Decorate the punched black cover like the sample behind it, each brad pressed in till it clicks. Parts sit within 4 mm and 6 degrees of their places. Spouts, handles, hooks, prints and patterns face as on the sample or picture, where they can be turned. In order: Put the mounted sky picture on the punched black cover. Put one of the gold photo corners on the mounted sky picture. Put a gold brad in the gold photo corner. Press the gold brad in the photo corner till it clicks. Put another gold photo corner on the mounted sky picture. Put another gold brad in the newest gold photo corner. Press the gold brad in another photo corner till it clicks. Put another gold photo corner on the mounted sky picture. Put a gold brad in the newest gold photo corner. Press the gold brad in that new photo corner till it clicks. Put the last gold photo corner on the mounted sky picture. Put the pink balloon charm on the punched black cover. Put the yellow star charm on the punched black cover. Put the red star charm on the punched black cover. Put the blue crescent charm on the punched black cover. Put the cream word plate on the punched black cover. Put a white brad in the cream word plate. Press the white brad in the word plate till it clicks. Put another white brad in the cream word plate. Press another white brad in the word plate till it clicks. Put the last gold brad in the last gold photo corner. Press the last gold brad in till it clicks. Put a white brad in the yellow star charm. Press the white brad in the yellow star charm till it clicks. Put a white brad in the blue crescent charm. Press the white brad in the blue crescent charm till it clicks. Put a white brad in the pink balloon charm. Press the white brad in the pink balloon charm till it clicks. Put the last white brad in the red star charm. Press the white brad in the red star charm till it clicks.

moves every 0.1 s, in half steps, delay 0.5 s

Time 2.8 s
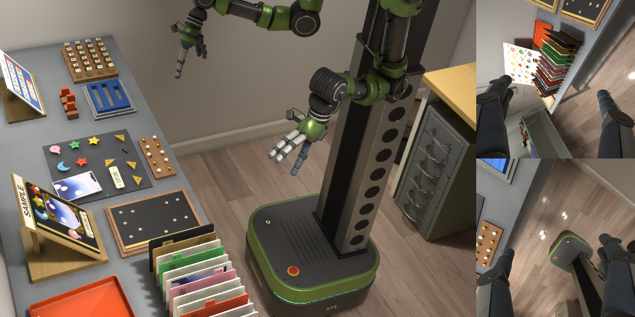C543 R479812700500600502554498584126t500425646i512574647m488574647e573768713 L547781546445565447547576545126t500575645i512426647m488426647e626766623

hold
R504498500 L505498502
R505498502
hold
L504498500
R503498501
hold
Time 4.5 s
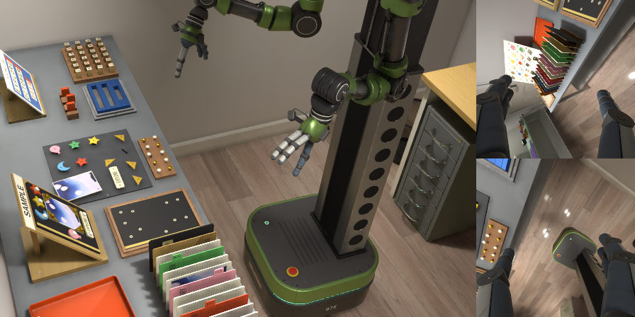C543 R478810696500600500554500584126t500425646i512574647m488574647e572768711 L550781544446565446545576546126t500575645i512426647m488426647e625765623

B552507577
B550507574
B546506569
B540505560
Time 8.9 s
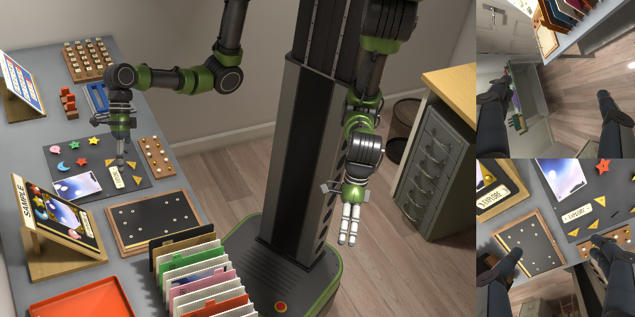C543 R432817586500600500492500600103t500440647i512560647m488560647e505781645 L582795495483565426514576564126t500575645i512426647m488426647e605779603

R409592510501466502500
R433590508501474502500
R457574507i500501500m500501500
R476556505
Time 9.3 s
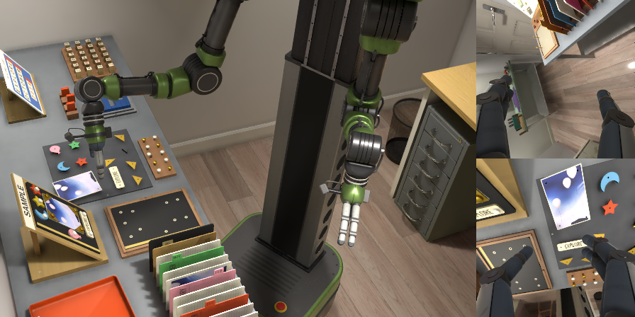C543 R413831588500600501469499595083t500451648i512552648m488552648e489778639 L582795495483565426514576564126t500575645i512426647m488426647e605779603

R488532503
hold
hold
hold
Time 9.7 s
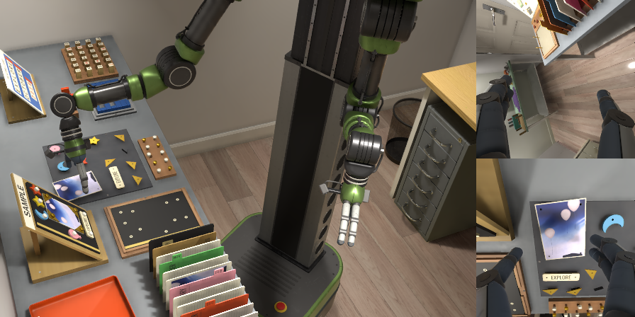C543 R398846589500600502452499588104t500439645i512560646m488560646e470770633 L582795495484565426514576564126t500575645i512426647m488426647e605779603

hold
hold
hold
hold
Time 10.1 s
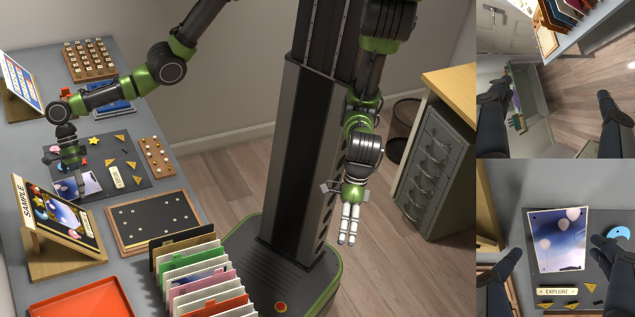C543 R395851589500600502451498587105t500438645i512561646m488561646e463765631 L582795495484565426514576564126t500575645i512426647m488426647e605779603

hold
R502498499
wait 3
R503506505
R501516511
R501528515
R501532515
R501530511
R501524506498500501500
hold
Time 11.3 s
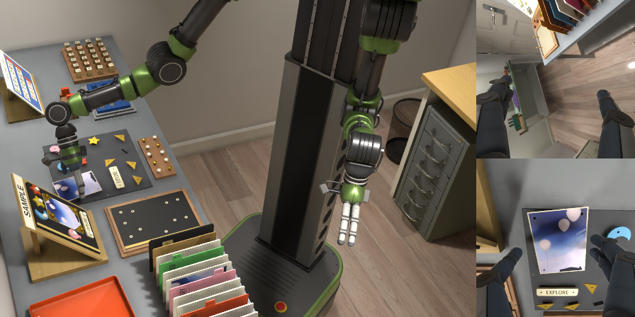C543 R395852589499600502451498587105t500438645i512561646m488561646e463765631 L582795495484565426514576564126t500575645i512426647m488426647e605779603

hold
hold
hold
R503504501
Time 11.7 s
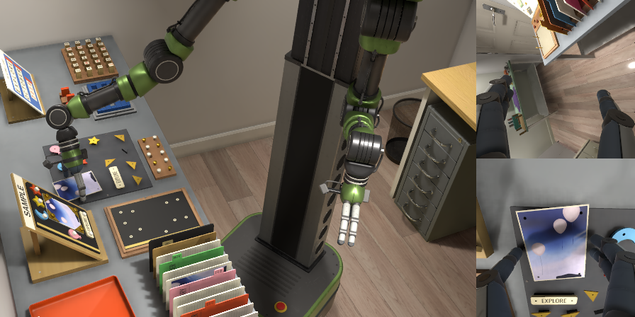C543 R395857591500600502451498587105t500438645i512561646m488561646e461764631 L582795495484565426514576564126t500575645i512426647m488426647e605779603

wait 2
Rt500501500
Ri500499501
Rm500499501
R504502503t500506500i500494500m500494500
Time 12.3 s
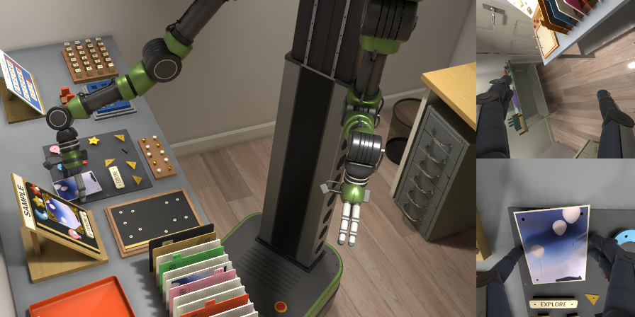C543 R395858591499600501451498587105t500438645i512561646m488561646e459763631 L582795495484565426514576564126t500575645i512426647m488426647e605779603

R504500503i500495500
R504498503t500501500m500495500
Ri500494501m500494501
Rt500501501
Rt500507502i500497501
Rt500510501i500496500m500495500
Rt500512501i500494501m500493501
R503500501
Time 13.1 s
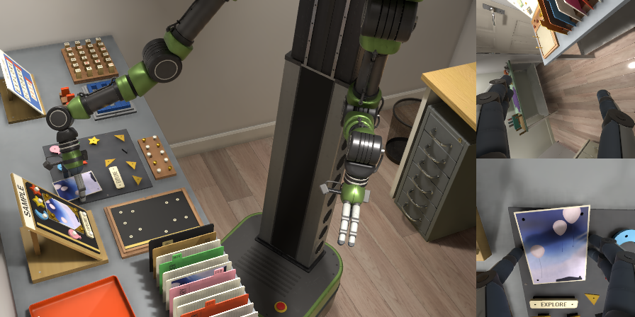C543 R395858591499600501451498587101t500439645i512558646m488557646e460763631 L582795495484565426514576564126t500575645i512426647m488426647e605779603

R502490499t500510500i500493500m500492500
R502478499
R505458497 L503498501
R517448494t500509501
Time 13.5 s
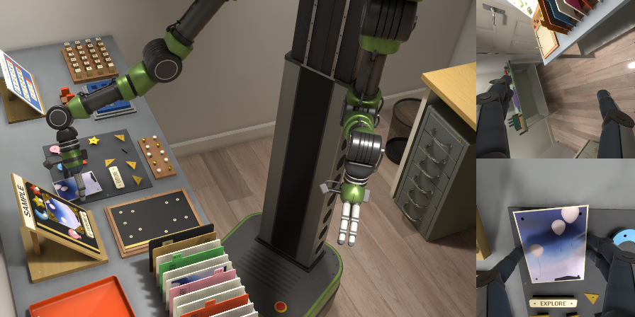C543 R395858592499600501451499587095t500442646i512555647m488554647e460763631 L582795495484565426514576564126t500575645i512426647m488426647e605779603

R548452479500502500500
R581466466500504500500
R610482452500506500500
R624490443500506500500
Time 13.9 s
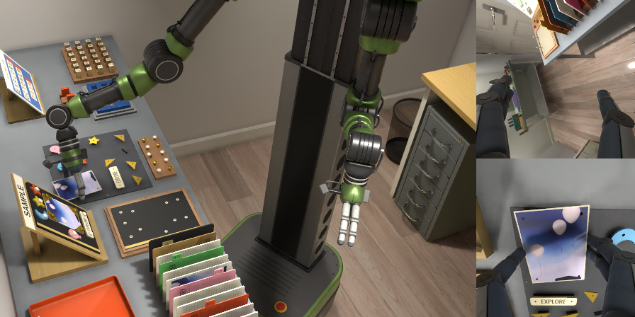C543 R395856591499600501451499587091t500445645i512554647m488553647e461764632 L582795495484565426514576564126t500575645i512426647m488426647e605779603

R631496440500506500500
R633498439500506500500
R634500441500506500500
R632500442500508500500
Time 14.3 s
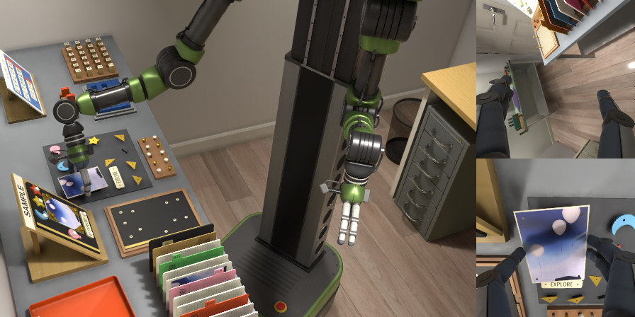C543 R403849588499600501452499588091t500445645i512554647m488553647e470770633 L582795495484565426514576564126t500575645i512426647m488426647e605779603

R632500442
R627500442499506498500
R616504447497504499500
R602510454497504499500
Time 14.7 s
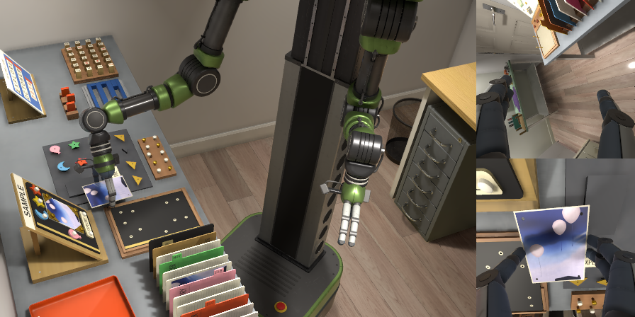C543 R423849578499600502455498589091t500445645i512554647m488553647e488777635 L582795495484565426514576564126t500575645i512426647m488426647e605779603

R577516466
R553518477
R530512488
hold
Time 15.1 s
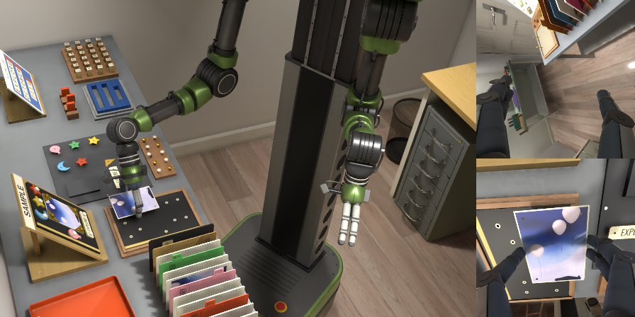C543 R444849568499600502458498591091t500445645i512554647m488553647e501780639 L582795495484565426514576564126t500575645i512426647m488426647e605779603

hold
R503500501
hold
hold
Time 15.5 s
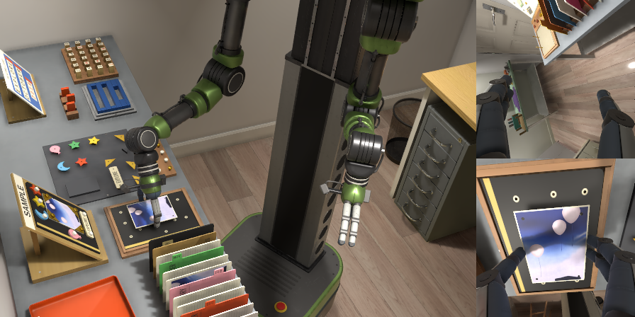C543 R456851563499600501459498591091t500445645i512554647m488553647e506781642 L582795495484565426514576564126t500575645i512426647m488426647e605779603

hold
R500504496
R499510489500502500500
R499516489
R501516493
hold
R500504500
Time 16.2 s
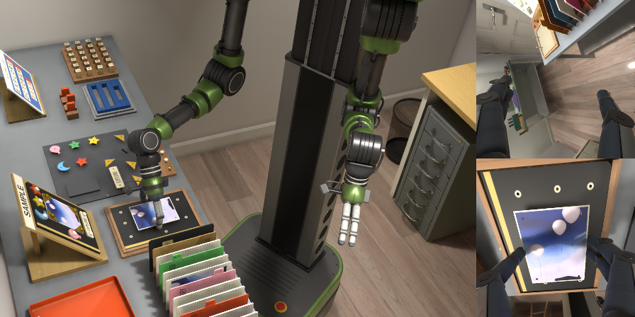C543 R458852562499600501459499591091t500445645i512554647m488553647e507781642 L582795495484565426514576564126t500575645i512426647m488426647e605779603

hold
hold
R501500502
hold
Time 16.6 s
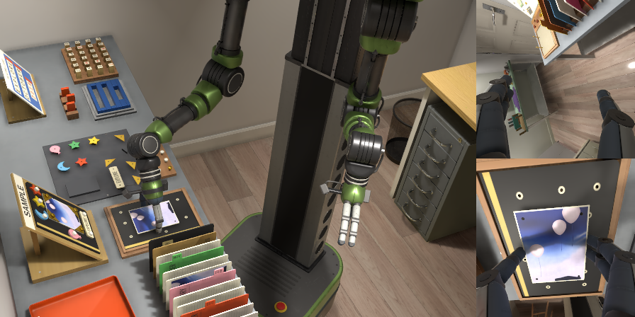C543 R457854560499600501460499592091t500445645i512554647m488553647e505781641 L582795495484565426514576564126t500575645i512426647m488426647e605779603

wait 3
R501500502
hold
hold
Rt500505500i500497500m500496500
Rt500501500i500500501m500500501
Rt500498500i500501500m500501500
R501500502t500497500i500502500m500502500
Rt500496500i500503500m500503500
Ri500503500
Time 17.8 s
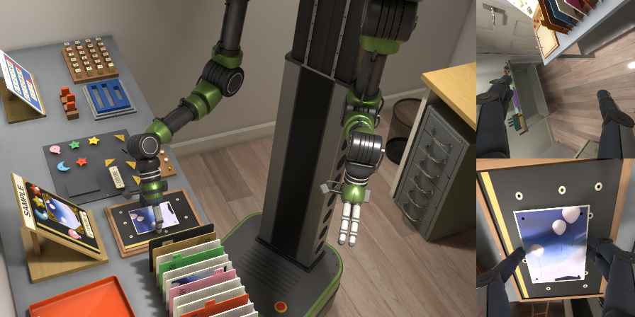C543 R457855560499600501460499592091t500445645i512554647m488553646e505781640 L582795495484565426514576564126t500575645i512426647m488426647e605779603

Rt500497500
hold
hold
Rm500501500
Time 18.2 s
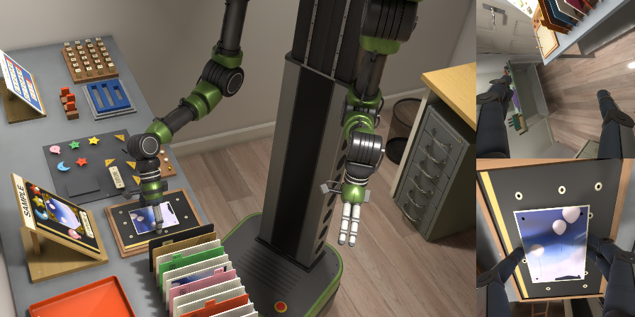C543 R457855560499600501460499592096t500443645i512556647m488555647e505781640 L582795495484565426514576564126t500575645i512426647m488426647e605779603

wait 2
R501490502t500509500i500496500m500496500
R501480502500502500500t500511500
R503474501t500505500i500495500m500496500
R503476501t500504500i500495500m500496500
R503482501i500495500m500495500
Ri500496500
Rt500516499i500488500m500489500
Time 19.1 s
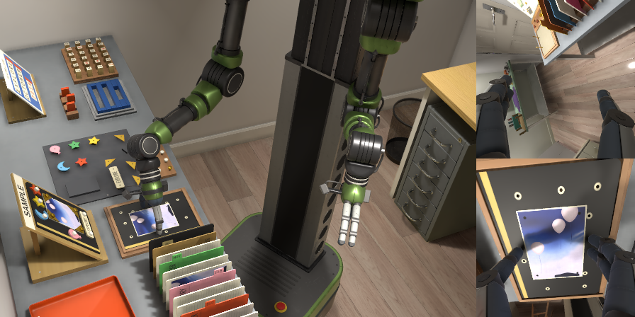C543 R457855560499600501460499592099t500441645i512557647m488557647e505781640 L582795495484565426514576564126t500575645i512426647m488426647e605779603

Rt500501500i500499500m500498500
Ri500501500
hold
Rm500502500
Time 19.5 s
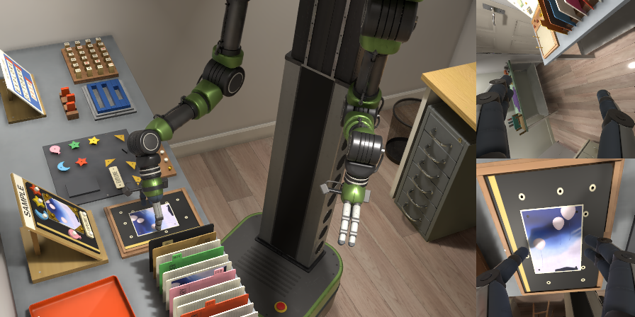C543 R458851560499600501461499592085t500449645i512551647m488552647e506781641 L582795495484565426514576564126t500575645i512426647m488426647e605779603

hold
Rt500499500
hold
hold
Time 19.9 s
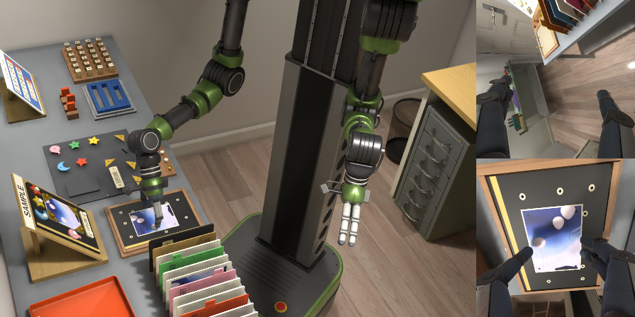C543 R458851560499600501461499592076t500454645i512547647m488547647e506781641 L582795495484565426514576564126t500575645i512426647m488426647e605779603

R501512502499502498500
R501522502
R501530502
R501526502
R501518502
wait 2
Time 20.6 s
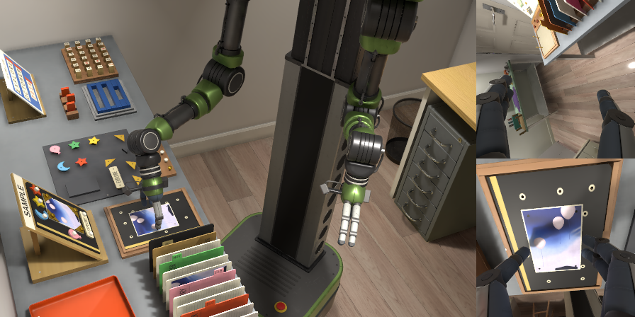C543 R458851560500600501461499592081t500450645i512548647m488548647e506781641 L582795495484565426514576564126t500575645i512426647m488426647e605779603

hold
hold
R502506504t500505499i500495500m500495500
hold
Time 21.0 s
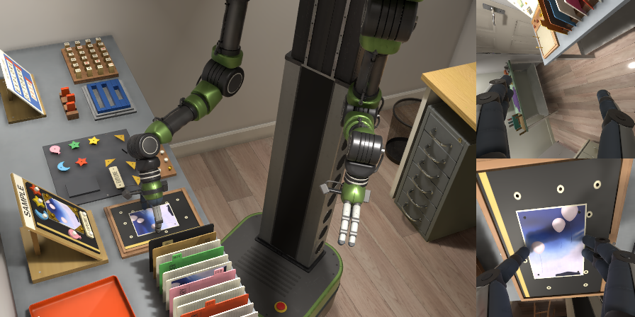C543 R458855560500600501462499592081t500450645i512549647m488549647e505781640 L582795495484565426514576564126t500575645i512426647m488426647e605779603

Rt500506498m500495499
R501504502498500501500t500505497i500494498m500499500
hold
Rt500503500i500499501m500496500
Rt500507501i500496502m500492500
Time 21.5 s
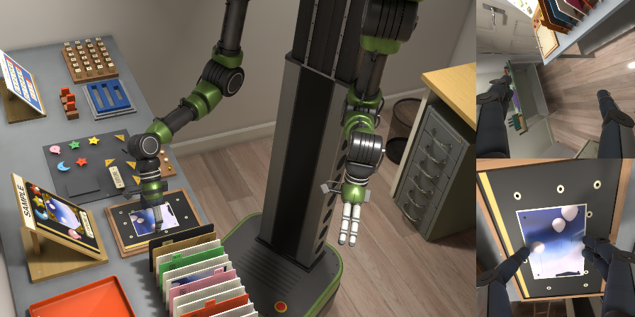C543 R458855560500600501462499592079t500452645i512548646m488548646e505781640 L582795495483565426514576564126t500575645i512426647m488426647e605779603

Rt500511500i500492501m500488500
R502500504t500514499i500490501m500487500
R502494504i500490500
R502488504t500515497i500489500m500486498
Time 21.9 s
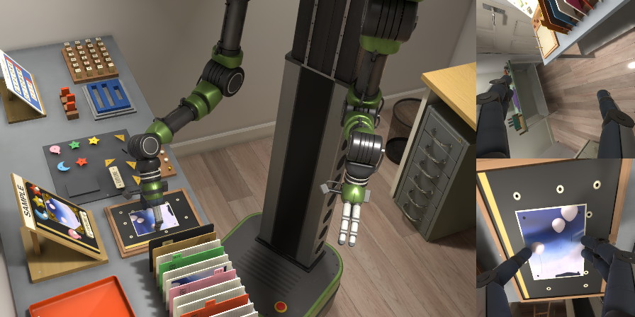C543 R457855560500600501462499592075t500455642i512546645m488547646e505781640 L582795495484565426514576564126t500575645i512426647m488426647e605779603

R501484502
R501484502
hold
hold
hold
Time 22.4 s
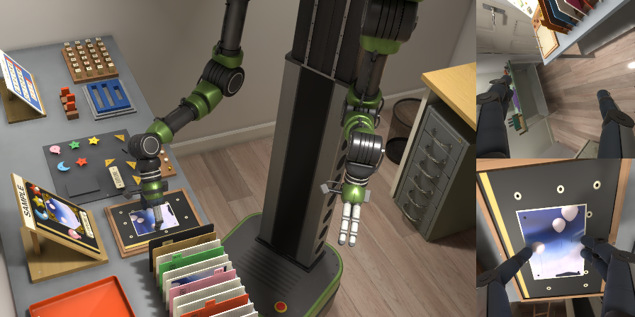C543 R458855560499600501462499592073t500456643i512546646m488546646e506781641 L582795495484565426514576564126t500575645i512426647m488426647e605779603

hold
hold
hold
hold
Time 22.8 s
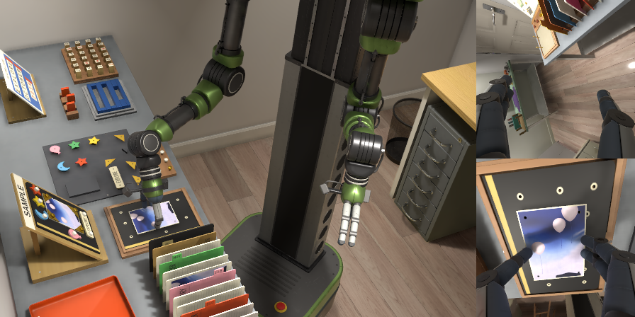C543 R458853560500600500462500592074t500456642i512546646m488547646e506781641 L582795495484565426514576564126t500575645i512426647m488426647e605779603

R501502511501500502500
R501504521502500504500
R500510524
R501512521500498504500
R500510513
hold
R499502503500500500500
R501500502
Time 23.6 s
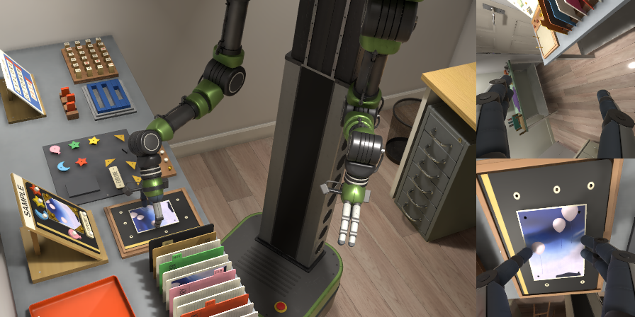C543 R457853562499600501462499592074t500456642i512546646m488547646e507781642 L582795495484565426514576564126t500575645i512426647m488426647e605779603

hold
hold
hold
Rt500507500i500494500m500493500
